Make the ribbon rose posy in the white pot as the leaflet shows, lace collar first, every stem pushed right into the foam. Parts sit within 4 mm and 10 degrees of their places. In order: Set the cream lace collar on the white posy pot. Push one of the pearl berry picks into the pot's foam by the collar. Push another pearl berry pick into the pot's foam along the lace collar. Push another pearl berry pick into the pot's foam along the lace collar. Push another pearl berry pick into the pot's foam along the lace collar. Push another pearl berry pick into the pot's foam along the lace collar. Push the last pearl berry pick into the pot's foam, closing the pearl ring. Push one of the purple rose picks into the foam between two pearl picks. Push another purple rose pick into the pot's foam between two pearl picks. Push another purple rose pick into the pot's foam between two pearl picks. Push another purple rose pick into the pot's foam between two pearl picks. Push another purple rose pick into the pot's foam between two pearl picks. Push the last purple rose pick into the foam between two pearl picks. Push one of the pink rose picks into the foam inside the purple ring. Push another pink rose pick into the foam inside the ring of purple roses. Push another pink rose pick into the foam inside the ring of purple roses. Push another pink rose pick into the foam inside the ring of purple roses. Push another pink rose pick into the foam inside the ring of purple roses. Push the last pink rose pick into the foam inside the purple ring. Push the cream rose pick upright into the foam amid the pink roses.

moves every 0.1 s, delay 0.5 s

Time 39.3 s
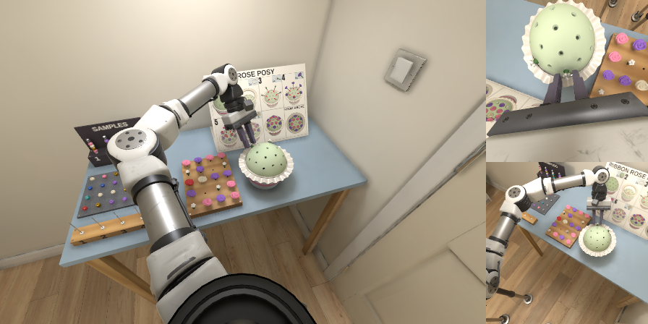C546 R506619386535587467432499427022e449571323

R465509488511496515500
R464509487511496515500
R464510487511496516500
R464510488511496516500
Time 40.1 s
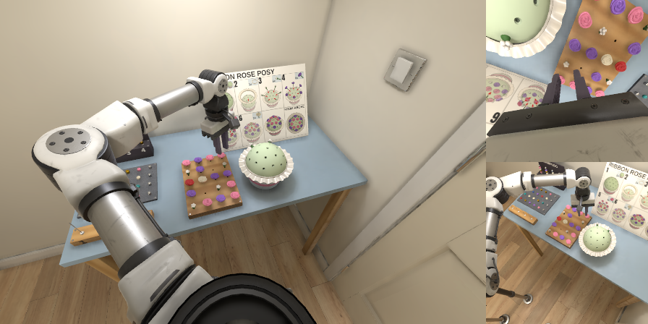C546 R480623381502600494441496419026e435559308

R466512489511496515500e490497483
R469511490510497514500e489507486
R474509492508497511500e491508489
R484506495505498507500
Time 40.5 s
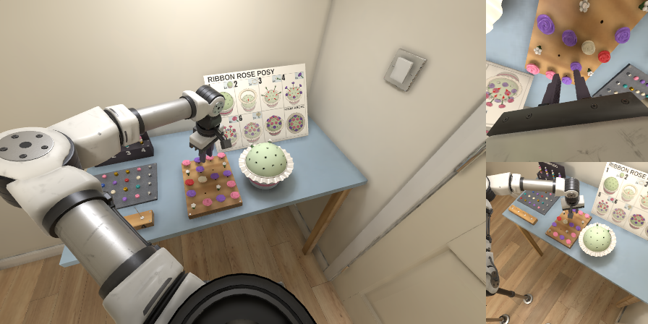C546 R467627377482598508447497416026e429553299

R493503498
hold
hold
hold
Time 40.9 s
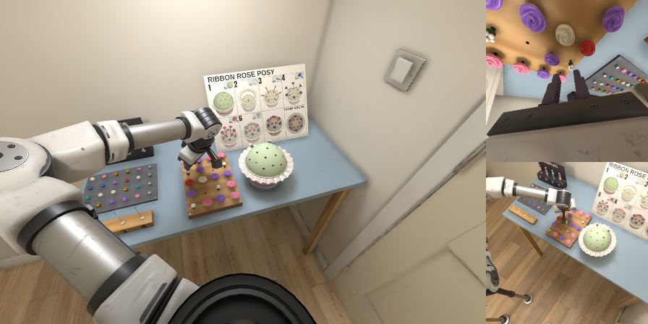C546 R454632373462590520452499412026e425552292

R501507500
R501514500
R501517500
R500513500
R500508500
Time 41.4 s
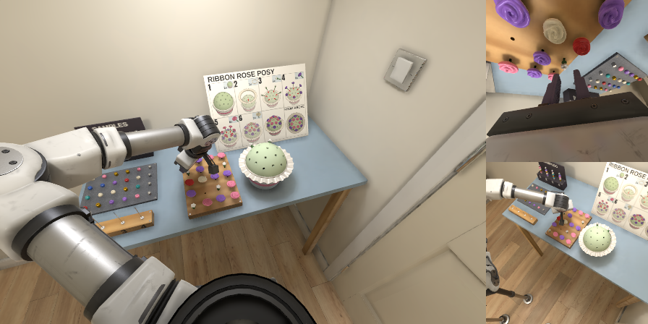C546 R449634372456587523453500412026e424552290

hold
hold
R500500500500500500486
hold
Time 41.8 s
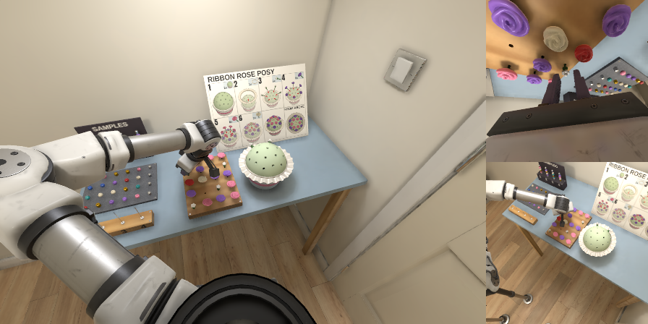C546 R449637372456587523453500411026e424555291

hold
hold
hold
hold
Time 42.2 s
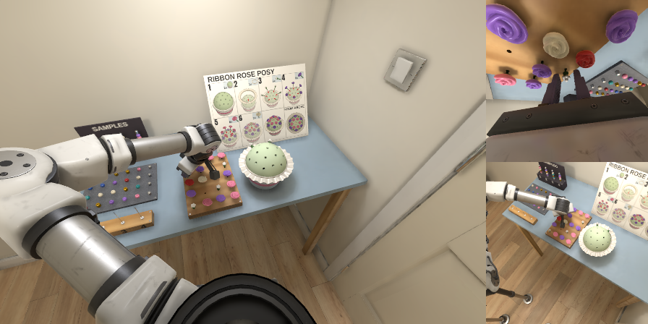C546 R449640372456587523453500412026e424556292

R500491500
R501483500
R505478499501498495500
R509479499501496490500
R513480498501494486500
R518480498501494484500
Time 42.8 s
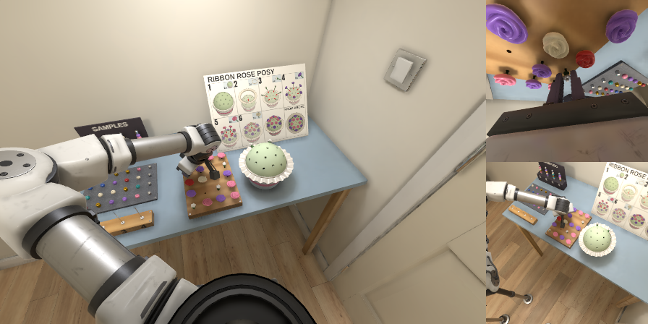C546 R449640372456587523453500412014e424556292

R521482497501494482500
R523483497501493482500
R524485496501493482500
R526486495501493482500
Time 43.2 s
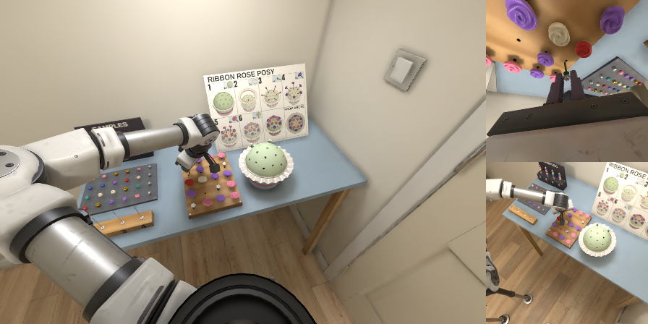C546 R451633371460588523455503411014e423553289

R528488495502494482500
R529489495502494482500
R530491495501493482500
R531492495501493482500
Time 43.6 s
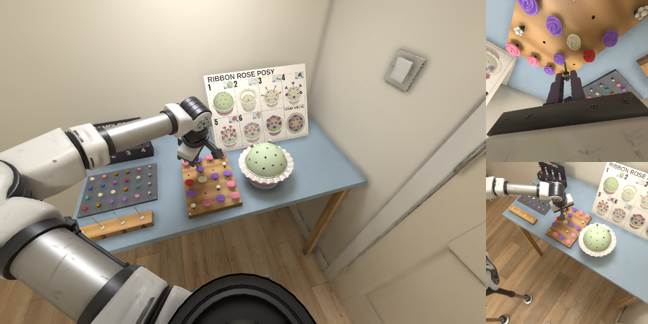C546 R459625370481596522466515407014e420554284

R532492495501494482500
R532493496501494482500e495521496
R531493497501493482500e495524496
R531495497501493483500
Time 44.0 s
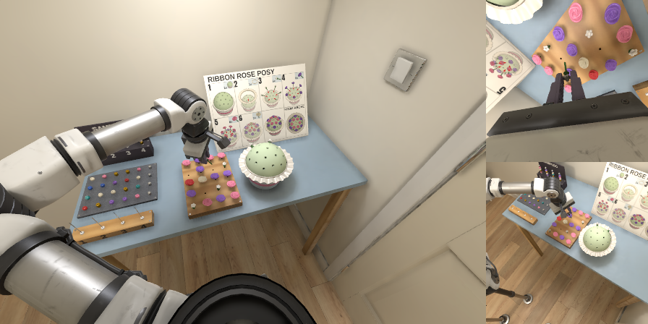C546 R470619368503597524480524405014e418558280

R526497499502494485500
R521499500502496488500
R513501501501497492500
R506501501500499496500
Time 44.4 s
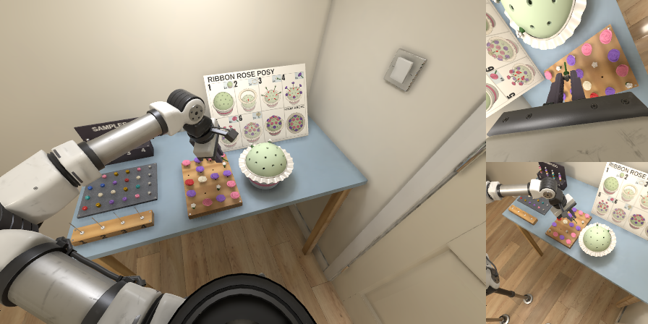C546 R483616366525593526495528404014e415565278

hold
hold
hold
R504503501
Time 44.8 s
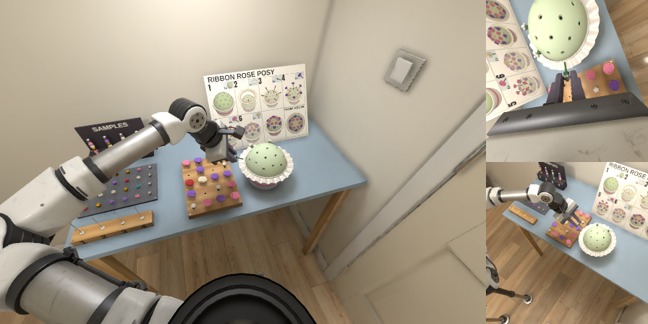C546 R494615366542585531510530405014e414574277

R508506503
R510507503499501500500
R509506503
R509505503
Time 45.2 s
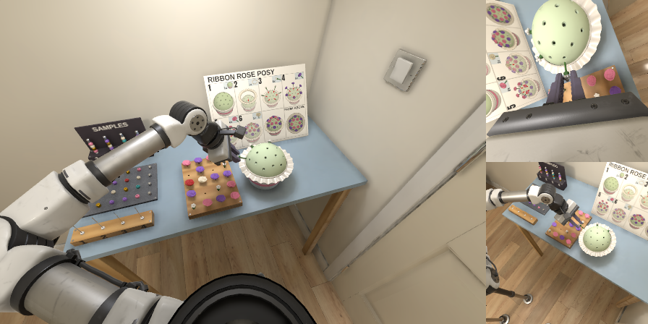C546 R495615366544584531512529405014e414575277

R510506503
R511507503
R510506503
R507504502
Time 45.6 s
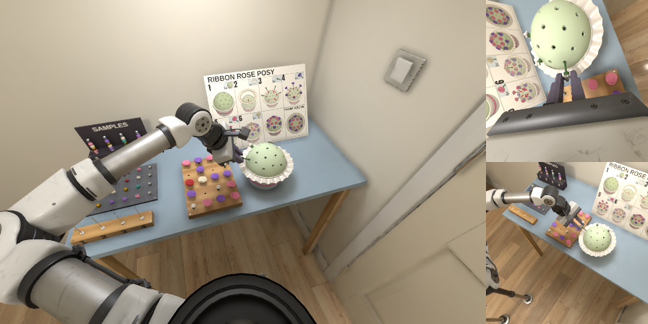C546 R498617367545584530511529405014e415576279

R502501501
hold
hold
R500501500501500500508
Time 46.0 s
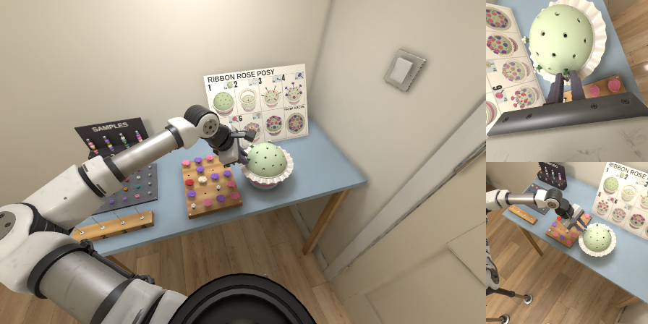C546 R502619368545584530511529405014e416576283

hold
hold
R501500501
hold
hold
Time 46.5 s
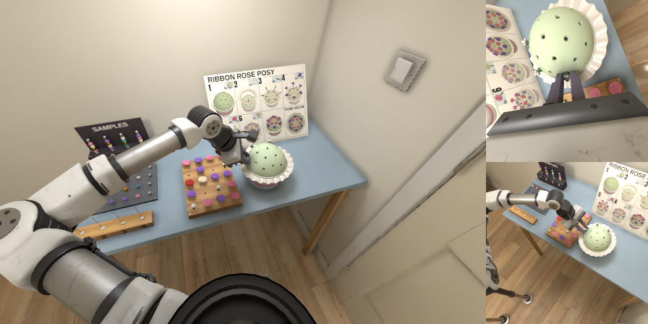C546 R503620369545584530511529405014e417576284

R495497498
R487493496499500501500
R481493493498499506504
R478497490496499512500
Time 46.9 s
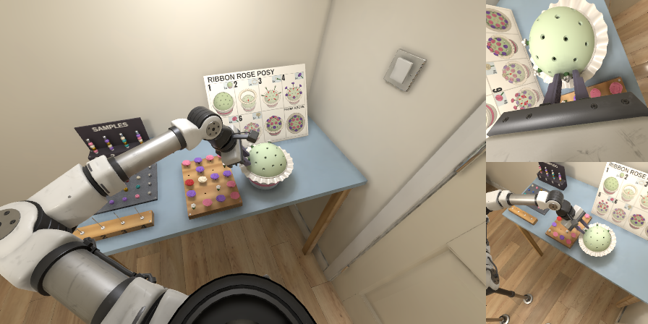C546 R504620369545584531511529405022e417576284

R477503486495498517500
R477506484494498519500
R477508483494498519500
R477508483495498519500
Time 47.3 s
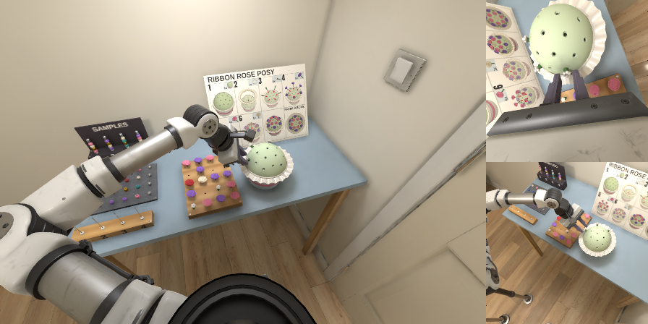C546 R501619368544584531511529405022e416576282

R477509482495498519500
R478509482494498520500
R478510482494498520500
R478509482494499519500e508490510
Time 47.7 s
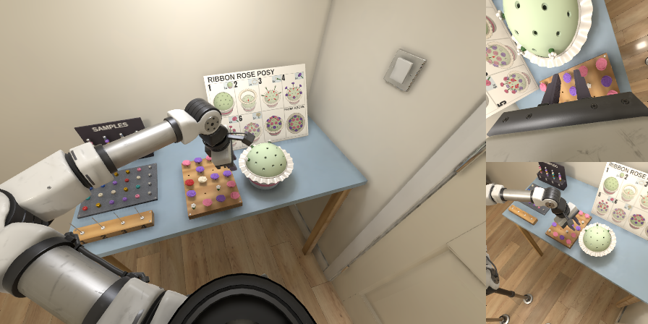C546 R491620362522594525507524403026e417565281

R477509482494498519500e505499510
R478510482494498519500e507497512
R478510483494498520500e508498515
R479509482494498519500e506504515
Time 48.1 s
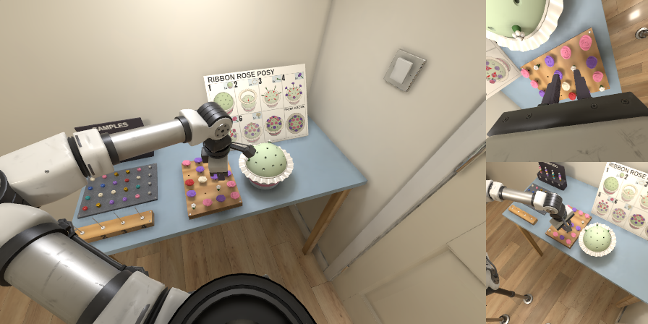C546 R482624355495598518504518402026e420554282

R478509482495498519500e507504515
R479510483495498519500
R480509484495499519500
R482508486495499517500e515492518
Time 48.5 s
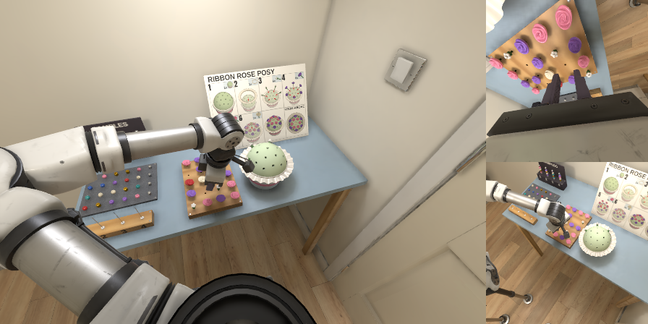C546 R474627348472595511503512401026e423550286

R487505490496499512500e513491514
R493503495498499506500e508494508
hold
R500501499
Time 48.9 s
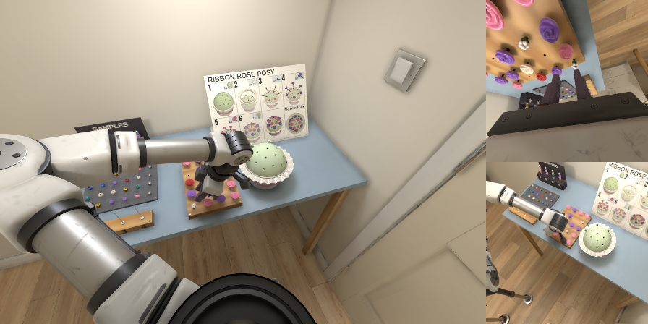C546 R464632340445583502503504400026e426551292

hold
hold
hold
R500507500
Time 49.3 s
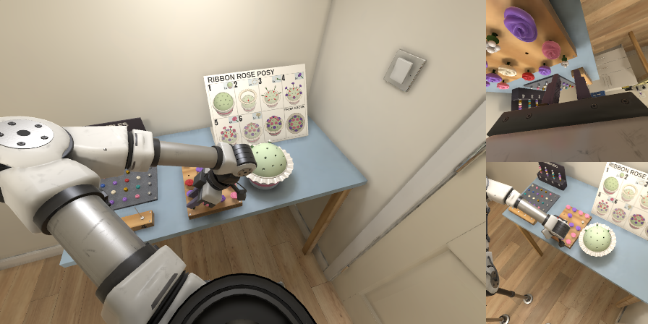C546 R459634337433574498504500400026e430548298

R501514500
R501517500
R500513500
R500508499
hold
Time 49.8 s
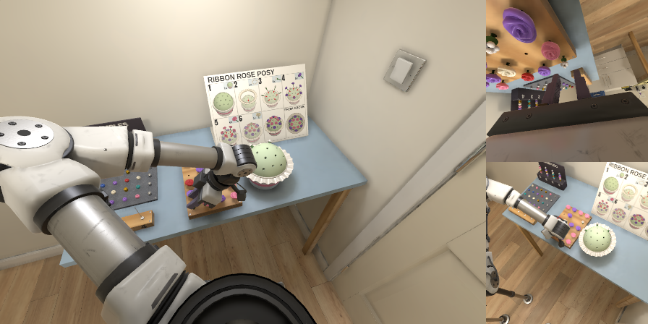C546 R460634337433575498504500400026e430548298

hold
R500499500500500500486
hold
hold
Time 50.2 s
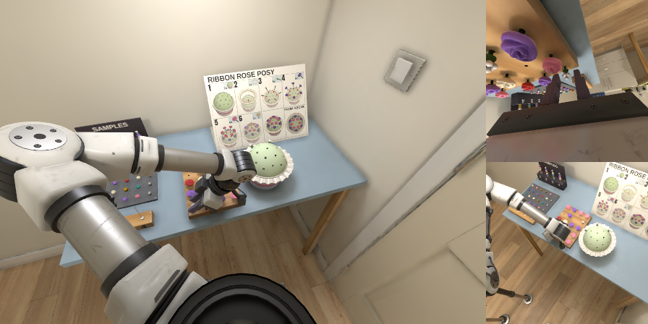C546 R460640337433575498504500400026e430551300

hold
hold
hold
hold
hold
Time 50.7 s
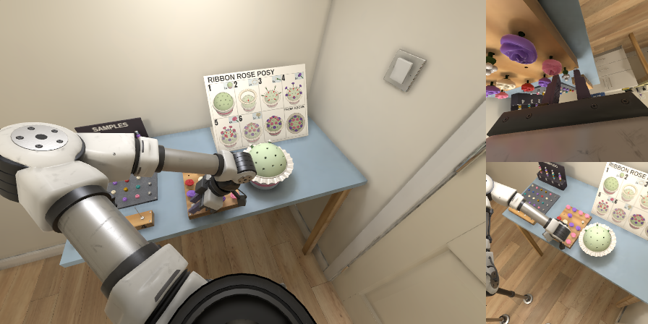C546 R460640336433575498504500400026e430552300

R500492501
R500483501500499499500
R502478500502496496500
R504479499505491493500
R508481500507488491500
R511483501508486490500
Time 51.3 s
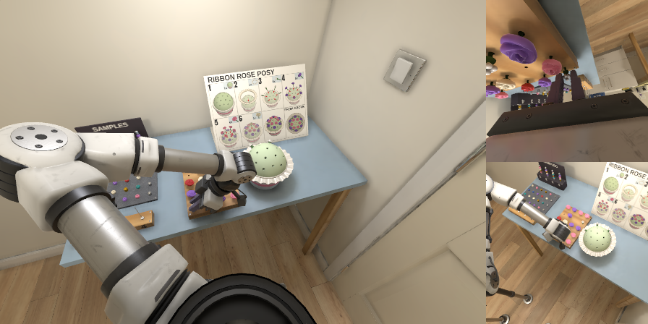C546 R460640336433575498504500400015e430552300

R515485502509485490500
R518486502509485490500
R520488502508486490500
R522490503508486489500
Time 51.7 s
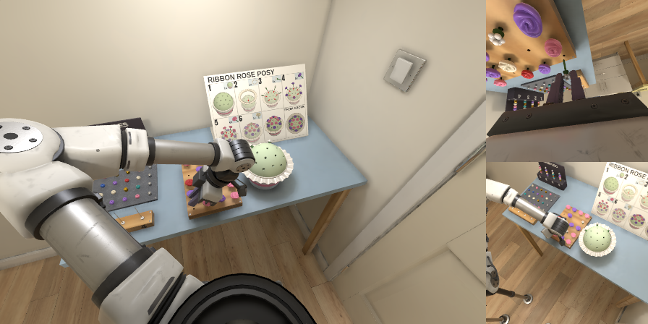C546 R461631336439579496512504401015e429547296

R523491503509485489500
R525492504509485489500
R526492504508486490500
R527493505508486490500e498508502
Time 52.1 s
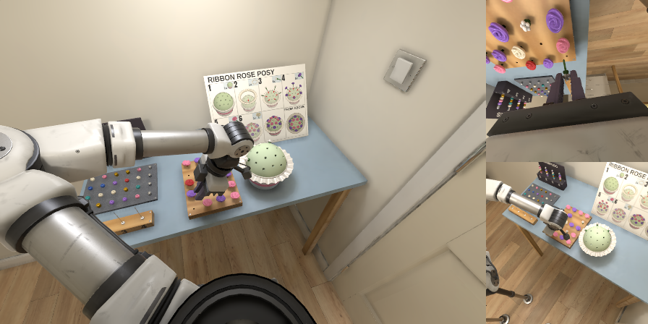C546 R467625337452587495533513407015e426546291

R529494504509485489500
R529495504509485489500
R529495505509486489500
R529495506509486489500
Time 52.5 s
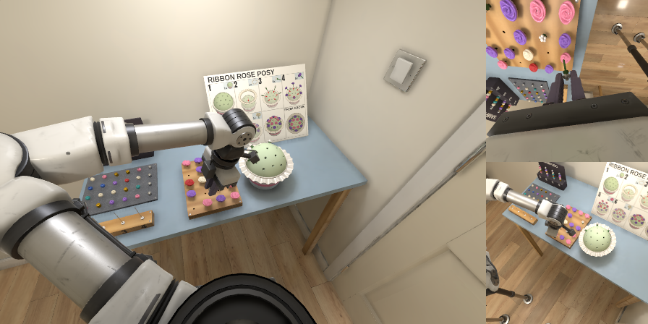C546 R477621339466594498554517417015e425547289

R529495506509486489500
R529495506508486490500
R529496507508486490500
R528496508509486489500
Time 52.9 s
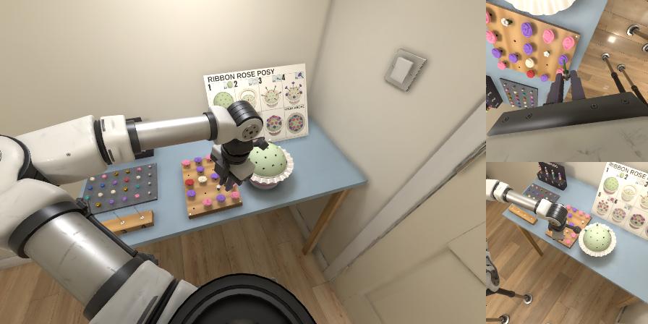C546 R489618340480598504572517433015e425549290

R526496508509485489500
R524497509509486489500
R521499509508488490500
R516501509506490492500
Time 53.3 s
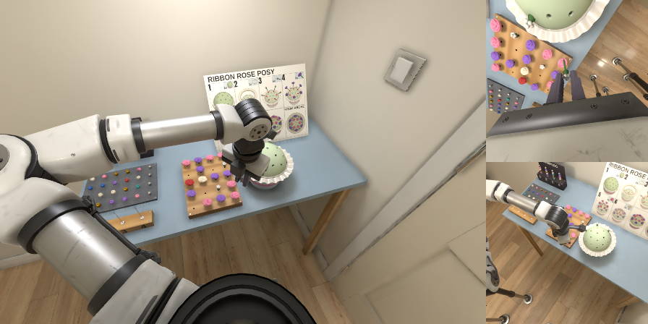C546 R500616343493599513586513450015e425551292

R508501507504493495500
hold
R500500501
hold
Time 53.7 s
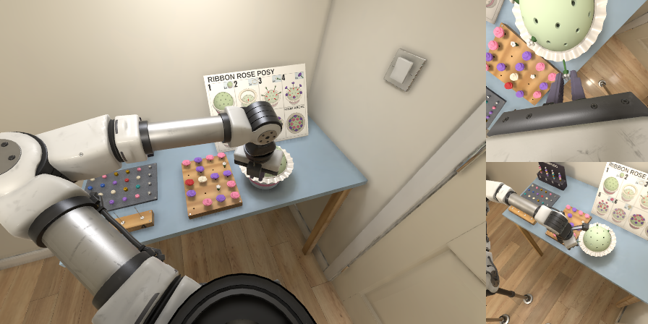C546 R511615346504597525595504470015e427552295

hold
R501503503
R501505507500501499500
R502506509
